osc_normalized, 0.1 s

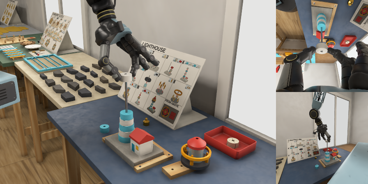R 466 -269 273, -11 -46 -88, 95 -30 4, 36, tips 0 -32 176, 30 110 167, 0 28 178, -30 111 168. Camera -281 -840 576, 76 53 -37, 57 -82 0

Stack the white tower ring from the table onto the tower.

[0.002, 0.000, -0.041, 0.000, 0.000, 0.000, 0.72, 0.000, 0.000, 0.000, 0.000, 0.000, 0.000, 0.000, 0.000, 0.000, 0.000, 0.000, 0.000]
